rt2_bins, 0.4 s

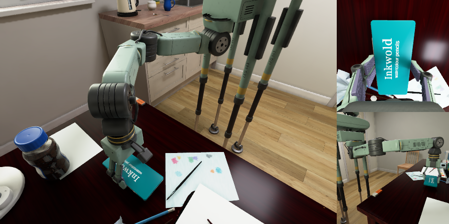R 812 262 47, 0 0 -100, -96 -29 0, 76. Camera 874 541 491, -43 -62 -65, -81 58 -1

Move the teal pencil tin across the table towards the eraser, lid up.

0 100 64 136 128 127 123 113
